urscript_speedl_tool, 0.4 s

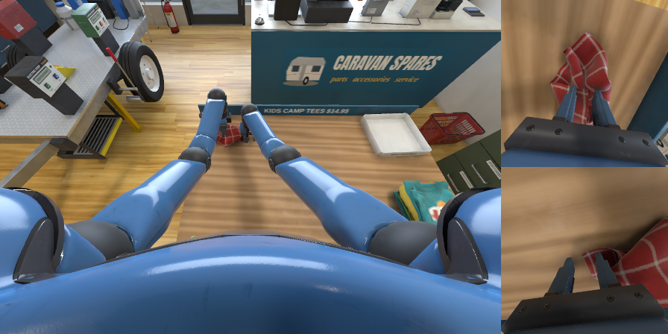R -4 753 583, 0 99 14, -100 0 0, 40. L -140 705 601, 0 100 7, 0 -7 100, 31. Base. Head 0 62. Camera 773, 0 88 47, 100 0 0

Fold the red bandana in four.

speedl(in_tool([0.000, 0.000, 0.000, 0.00, 0.00, 0.00]), a=5) # right
rq_move(146) # right
speedl(in_tool([-0.001, -0.008, 0.001, 0.00, 0.00, 0.00]), a=5) # left
rq_move(197) # left
set_base([0.000, 0.000, 0.000])
set_head([0.00, 0.00])
